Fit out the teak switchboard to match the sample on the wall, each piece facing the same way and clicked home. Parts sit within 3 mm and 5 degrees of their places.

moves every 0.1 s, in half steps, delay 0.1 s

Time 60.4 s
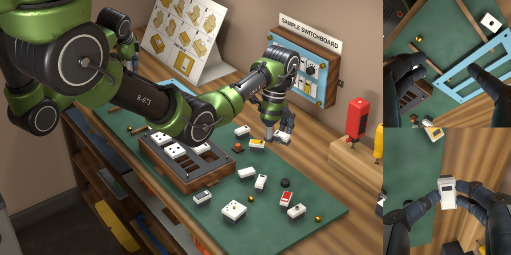C535 R546718548525594524574465558017t500484645i512518647m488518646e485657480 L441707613500600499524501597056t500537646i512464647m488464647e387682532

R349498556514610543500
R344500551506612544500
R340500541499614544500
R338500536493614543500
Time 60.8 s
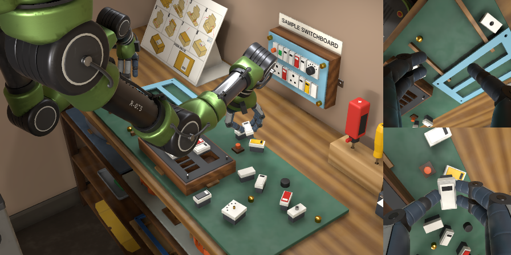C535 R521718557517597517599483499017t500484645i512518647m488518646e475664478 L441707613500600499524501597056t500537646i512464647m488464647e387682532

R341500535490614536500
R351502539490612529500
R365504542492608521500
R394510537493588515500
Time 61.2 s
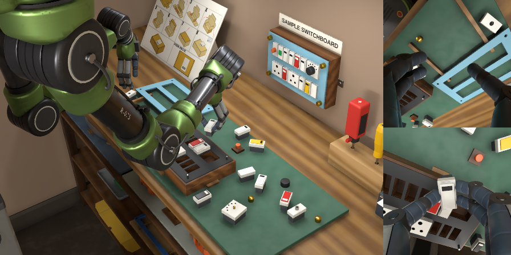C535 R496718563505600504580498440017t500484645i512518647m488518646e464670475 L441707613500600499524501597056t500537646i512464647m488464647e387682532

R428516522495560509500
R461516507497532505500
hold
hold
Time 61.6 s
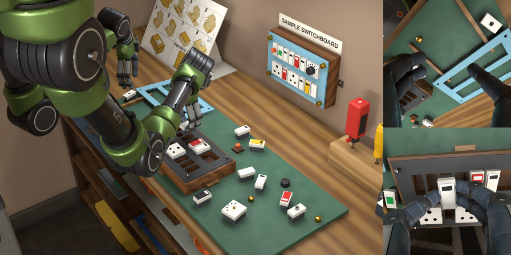C535 R484721567501600500556499417017t500484645i512518647m488518646e460671474 L440707613500600499524501597056t500537646i512464647m488464647e387682532

Rt500516494i500485494
R499500497
hold
hold
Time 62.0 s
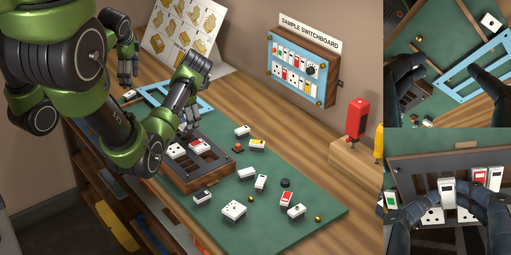C535 R484721567500600500555500416017t500484645i512517646m488518646e459672473 L441707613500600499524501597056t500537646i512464647m488464647e387682532

R499500497500502500500
R499504497
R499510497498502499500
R499516497
